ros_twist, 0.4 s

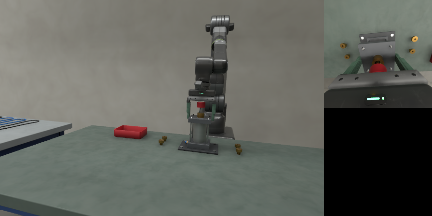R 419 -45 143, 0 0 -100, 1 -100 0, 96. Base. Camera 1302 32 300, -95 -28 -14, -28 96 3

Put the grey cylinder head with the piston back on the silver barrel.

twist: {linear: {x: -0.002, y: 0.000, z: -0.005}, angular: {x: 0.00, y: -0.02, z: 0.02}}
gripper: {position: 0.110}
cmd_vel: {linear: {x: 0.000, y: 0.000}, angular: {z: 0.000}}
